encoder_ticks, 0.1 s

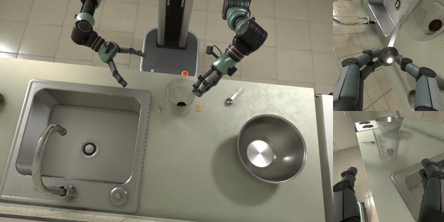R joints 8 19 95 83 -71 21, 548 -142 302, 38 86 -34, 92 -40 0, 126, tips 0 -75 145, 12 74 146, -12 73 147. L joints 35 1 97 33 -88 -36, 673 116 438, 59 -54 -60, -37 48 -79, 25, tips 0 23 145, 12 -21 146, -12 -18 146. Torso joints 828. Camera 1047 2 1284, -32 1 -95, -9 100 4
2140,2263,3127,2992,1236,2290,126,0,-75,145,12,74,146,-12,73,147,2445,2056,3155,2424,1047,1638,25,0,23,145,12,-21,146,-12,-18,146,828

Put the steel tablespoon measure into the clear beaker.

2139,2263,3127,2992,1236,2290,126,0,-75,145,12,74,147,-12,74,147,2460,2064,3148,2485,1019,1441,10,0,14,142,12,-11,143,-12,-13,145,828
